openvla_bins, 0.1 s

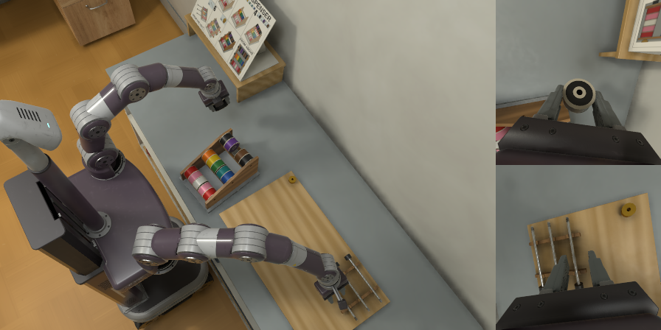R 290 429 1409, 29 59 75, -83 55 -11, 38. L -108 -233 1615, 14 23 96, 88 -47 -2, 55. Base. Camera 1548, 2 -43 -90

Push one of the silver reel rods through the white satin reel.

128 128 128 128 128 128 102 137 146 117 106 135 120 124 128 128 128
